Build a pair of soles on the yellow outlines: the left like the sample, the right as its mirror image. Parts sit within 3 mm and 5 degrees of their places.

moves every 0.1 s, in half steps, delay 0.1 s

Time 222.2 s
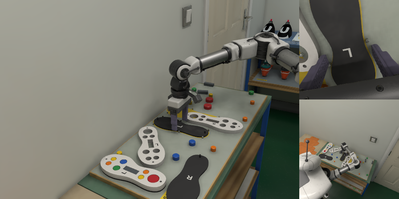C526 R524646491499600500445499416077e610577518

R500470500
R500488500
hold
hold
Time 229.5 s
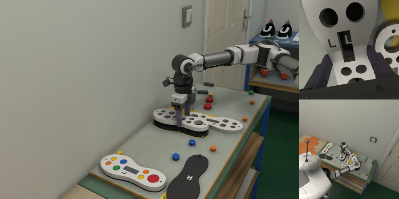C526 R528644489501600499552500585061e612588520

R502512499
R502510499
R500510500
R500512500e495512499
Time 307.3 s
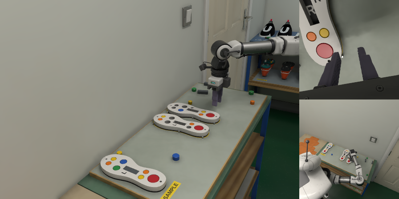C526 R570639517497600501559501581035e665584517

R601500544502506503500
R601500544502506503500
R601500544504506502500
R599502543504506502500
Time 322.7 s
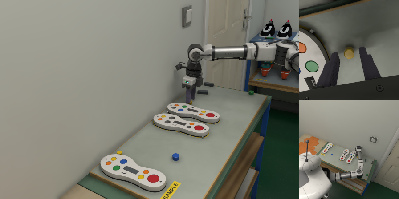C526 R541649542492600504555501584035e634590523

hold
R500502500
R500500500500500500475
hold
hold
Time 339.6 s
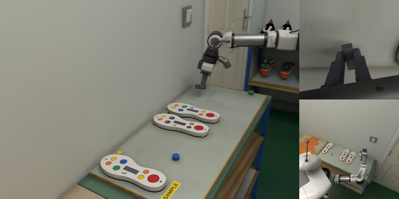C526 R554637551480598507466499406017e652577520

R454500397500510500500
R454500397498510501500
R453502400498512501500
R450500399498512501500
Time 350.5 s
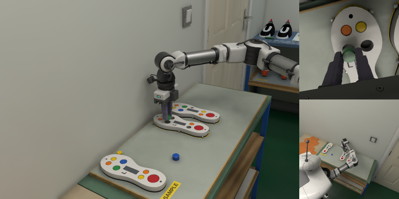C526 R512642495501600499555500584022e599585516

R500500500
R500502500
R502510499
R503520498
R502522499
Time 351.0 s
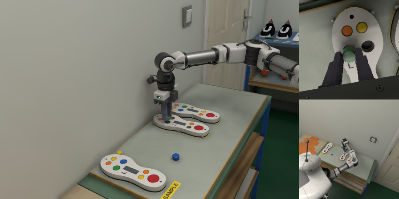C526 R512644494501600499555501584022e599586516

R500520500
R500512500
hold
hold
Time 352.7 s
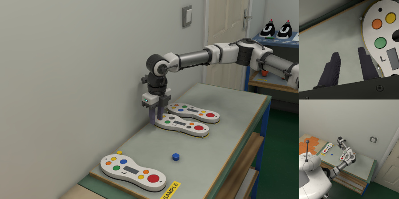C526 R497639480492599509574500567025e585582508

R430498430517536513500
R431498432516536511500
R431500432515534510500
R431500432515534510500
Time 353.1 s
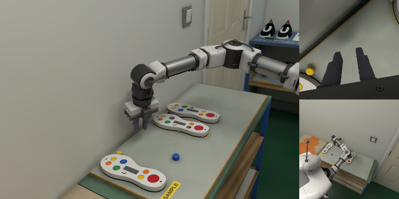C526 R482639465489597523589500546025e569579494

R431502432517534508500
R436504436519534507500
R449510447515526505500
R464514463509518504500
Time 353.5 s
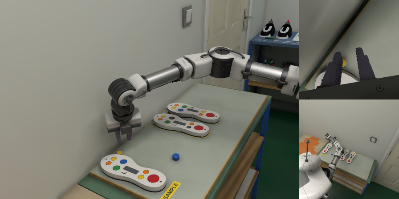C526 R469640452491593536597499524025e554580473

R482510483505510501500
hold
hold
hold
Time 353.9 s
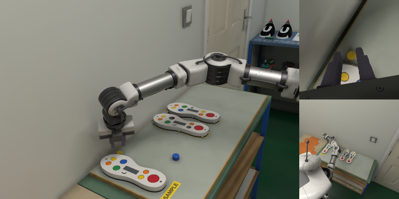C526 R467642450493592539598499520025e552582468

hold
R500520500498498501504
R500538500
R501544502
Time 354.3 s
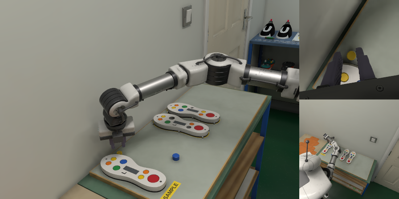C526 R467646450492592538598500521025e552583469

R500534500
R500520500
R500508500
hold
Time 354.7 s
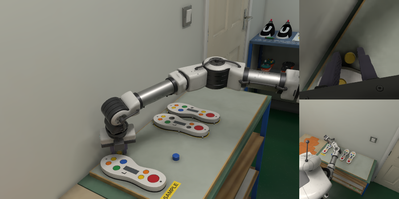C526 R467650450492592538598500521029e552586469

R500500500500500500481
hold
hold
hold
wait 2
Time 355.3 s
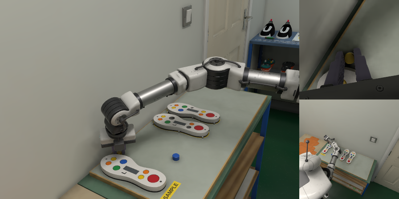C526 R467650450492592538598500521017e552586469

R500496500
R500480500
R500460500
R505442501
R514438508500496500500
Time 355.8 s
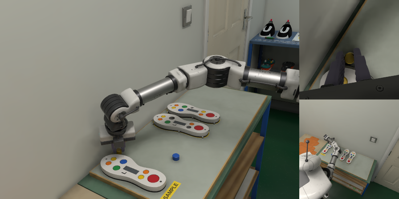C526 R467645450492592538598500521017e552582469

R542456523500484500500
R573482540500474500500
R591498550500468500500e578482614
R596500550499466498500
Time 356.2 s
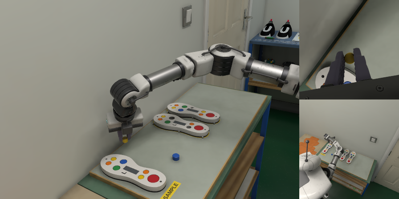C526 R478637456486592537594501533017e564576486

R598502550499466498500
R598502550500466500500
R597502551500466500500
R597502551501466497500
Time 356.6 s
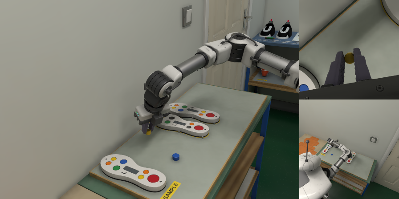C526 R498637466477592533583501555017e584572505

R598502550501466497500
R598504550499466498500e625504560
R596510550500468500500e626512550
R589520547500470500500
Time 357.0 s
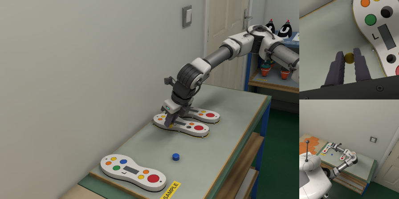C526 R518637477470592526567501574017e609572517

R570524535500476500500
R547520523499482498500
R523512512
hold
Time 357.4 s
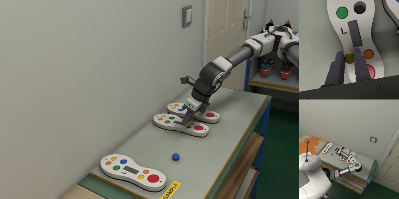C526 R531641483466592521555501584017e625574521

R502500499
hold
R500502500
R500510500
R500518500
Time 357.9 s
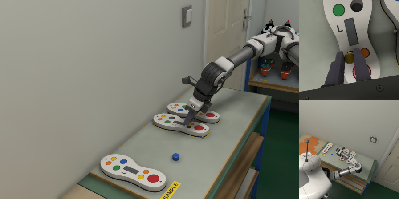C526 R531642483466592521555501584017e625575521

R500520500
R500518500
hold
hold
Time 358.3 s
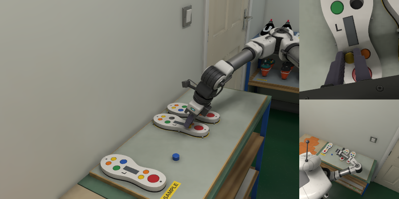C526 R531646483466592521555501584017e624576521

hold
R500500500500500500510
hold
hold
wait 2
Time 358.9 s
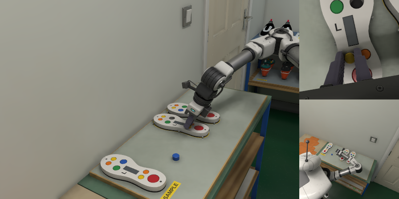C526 R531646483466592521555501584027e624576521

hold
R501498502
R500482500
R500464496
R491462473496500493500
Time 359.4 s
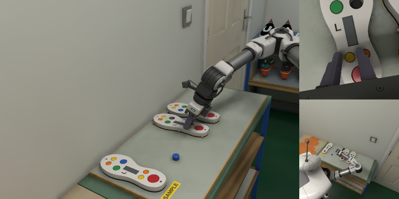C526 R531643483466592521555501584027e625574521

R480474447492500486513
R468488421489500481500
R466498406487500478500
R464500398483500475500
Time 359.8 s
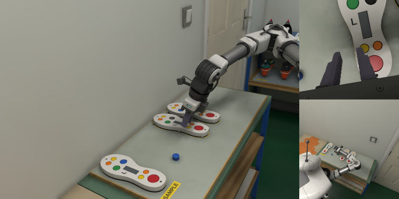C526 R527639471476596515555501584027e609572517

R464502398483500475500
R465504400484500477500
R466508406487500478500
R474512427490500483500
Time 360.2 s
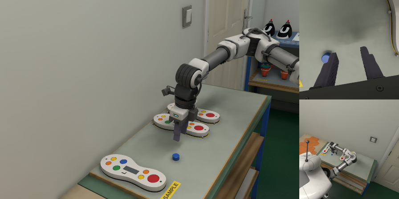C526 R520639450493600504555501584040e587574508

R483514452491500489500
R493508476494500494500
hold
R499500498
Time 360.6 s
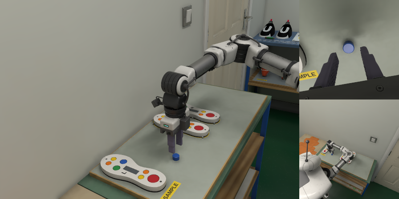C526 R516641441501600499555500584040e581577504

hold
R500502500
R501514502
R501528502
R500532500
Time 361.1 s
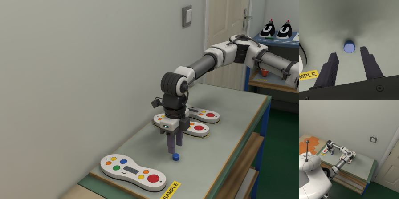C526 R516643441501600499555500584040e581578504

R500530500
R500526500
R500522500
R500514500
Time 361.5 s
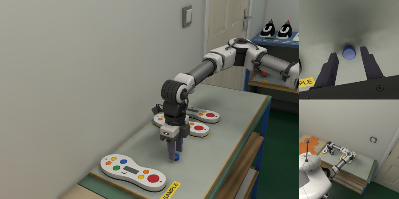C526 R516649441501600499555500584040e581581504

hold
hold
R500500500500498500475
hold
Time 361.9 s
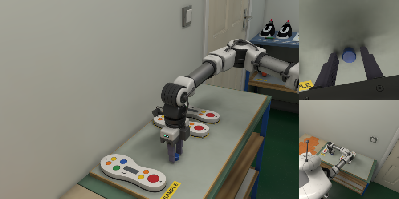C526 R516650441501600499555500584040e581581504

R500500500500500500500
hold
hold
hold
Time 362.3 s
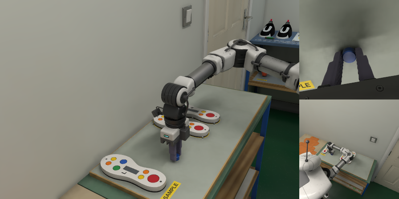C526 R516650441501600499555501584022e581581504

R500496500
R500480500
R500460500500500500490
R500444504
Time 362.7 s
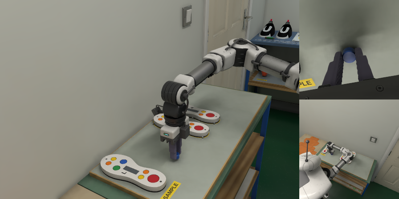C526 R516646441501600499555501584022e581579504

R499440514
R501458548
R501482583
R501498605
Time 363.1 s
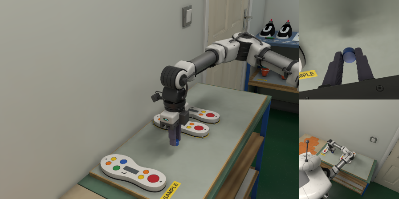C526 R517638451501600499555501584022e587575507

R501500609
R503500608
R503500608
R503502608
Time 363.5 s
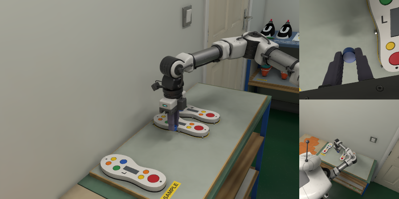C526 R517638473500600499555501584022e597577514

R503504608
R502510607
R502518599
R502522576
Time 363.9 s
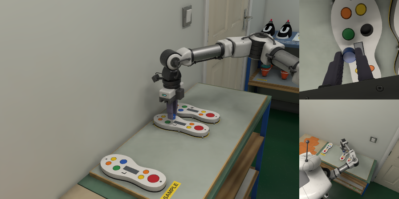C526 R517640495501600498555501584022e604580517

R501518551
R499510526
hold
hold
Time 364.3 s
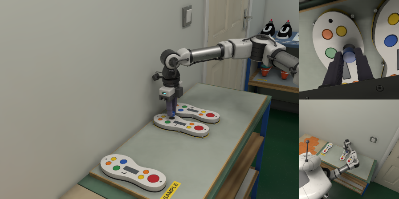C526 R517642502500600499555501584022e606581518

hold
R500510500
R499520498
R499524498
R500518500
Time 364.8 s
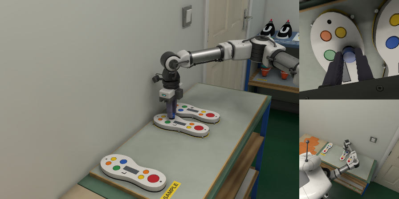C526 R517646502501600499555501584022e606583518

R500510500
hold
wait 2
R500500500500500500510
hold
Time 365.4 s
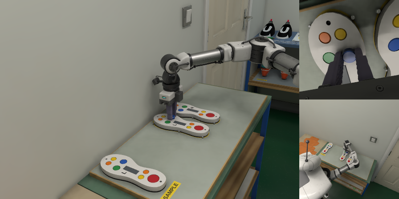C526 R517647502500600499555501584022e606583518

hold
hold
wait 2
R500490500
R500472500
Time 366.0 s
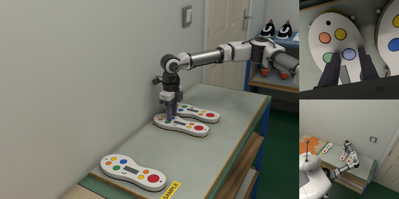C526 R517647502500600499555501584032e606583518

R511452495
R532442490
R555440483500500500540
R572442475500500500540
